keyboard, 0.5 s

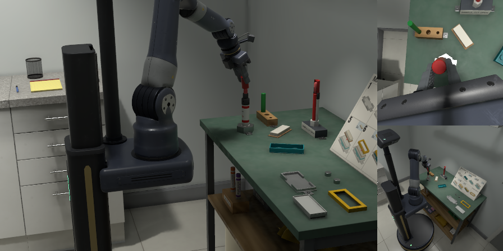R 193 550 2189, 36 90 26, 57 1 -82, 26. Base. Camera 758, -1 32 95, 100 2 0

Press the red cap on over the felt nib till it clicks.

> a1 f13 s1 x26
